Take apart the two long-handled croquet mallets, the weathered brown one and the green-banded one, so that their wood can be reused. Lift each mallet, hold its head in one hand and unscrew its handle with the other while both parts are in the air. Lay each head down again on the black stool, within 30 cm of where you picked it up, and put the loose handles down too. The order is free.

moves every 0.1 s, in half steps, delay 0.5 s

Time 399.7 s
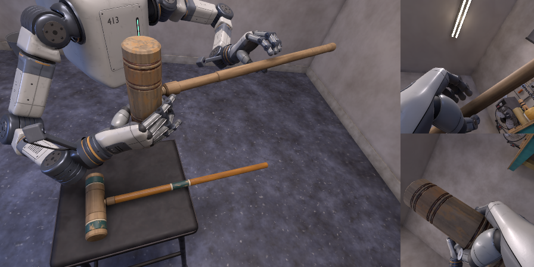C547 R485572340538468587586478454034t515527623i521594627m503558624r488574622l472603603e395616348 L553565382555503417499600504035t515480624i521430626m504429625r487428621l473426609e532578489

Li500507500m500505500r500505500l500505500
Li500502499m500505500l500505500
Lm500506500r500505500l500505500
Lt500498499m500506500r500505500l500505500
Lm500506500r500505500l500505500
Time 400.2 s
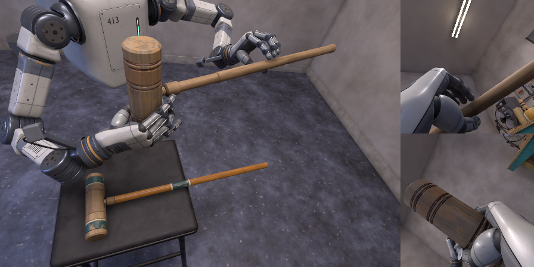C547 R485572340538468587586478454034t515527623i521594627m503558624r488574622l472603603e395616348 L553565382555503417499600504027t515481625i521441626m504437625r487436621l473434609e532578489

Lt500489499i500503500m500501499r500507500l500506500
Lt501484498i499505499
Lt501481497i499506498m500502497
L500500500t501483497i499507497
L500502500r501505498
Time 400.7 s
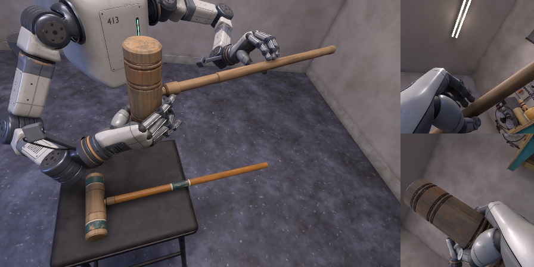C547 R485572340539468587586478454034t515527623i521594627m503558624r488574622l472603603e395616348 L553565382555503417499600504024t515483625i521443625m504445626r487444621l473442609e532578489

L500504500t501484497
L500504500i500506498
R499498501501498496500 L500504500
L500504500
L500504500
hold
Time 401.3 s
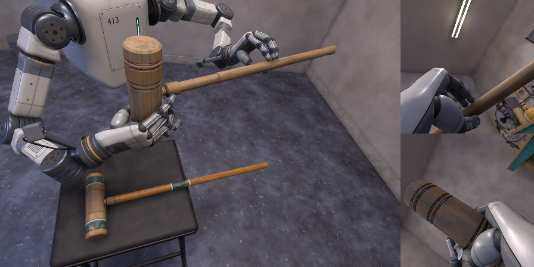C547 R485572340539468586586478454035t515527623i521594627m503558624r488574622l472603603e395616348 L553565382555503417500600504021t515480625i521444625m504444625r487446623l473447609e532578489

L500502500
hold
hold
Rt498518496i500493501m502492497 Lt500486498
Lt500494499i500503499m500501500r501502499
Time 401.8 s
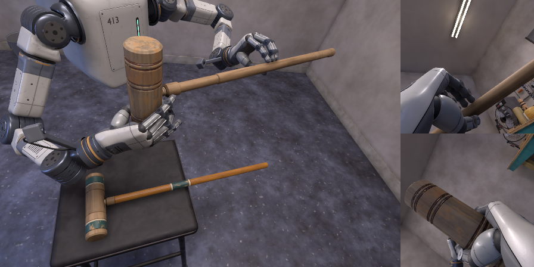C547 R484572340538468587586478454035t515527623i521594627m503558624r488574622l472603603e395616348 L553566382555503417500600504021t515480625i521444625m503444625r487447622l473447609e532579489

Lt500501500i500499500m500499500r500499500
Lt500502500i500497500m500497500r500497500l500497500
Lt500504500i500495500m500495500r500496500l500495500
Lt500507500i500488500m500488500r500483500l500484500
Lt500503500i500486500m500488500r500476500l500485500
Lt500496500i500490500m500490500r501486499
Lt500493499r501496499l500491500
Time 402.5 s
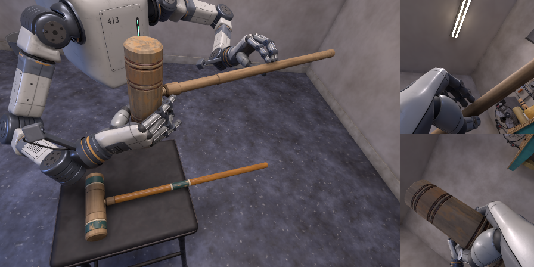C547 R484572340538468587586478454035t515526623i520594627m504558625r488574622l471603603e395616348 L553567382555503417499600504024t515482625i521443626m503443625r487446622l473447609e532579489

Lt500494499
Lt500496500
Lm501499500r500501500
hold
L500500500496500499500
